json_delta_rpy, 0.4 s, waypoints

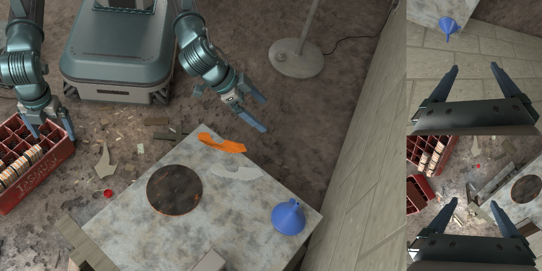R 813 15 580, 0 0 -100, 0 100 0, 80. L 750 535 649, 2 70 -71, -100 3 0, 80. Camera 1325 374 1386, -56 2 -83, -5 100 6

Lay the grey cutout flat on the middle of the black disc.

{"right": {"position": {"x": -0.1, "y": -0.2, "z": -99.7}, "rotation": {"roll": 0.0, "pitch": -0.1, "yaw": 0.0}}, "left": {"position": {"x": -0.1, "y": 0.0, "z": -99.2}, "rotation": {"roll": -0.1, "pitch": 0.0, "yaw": -0.1}}}
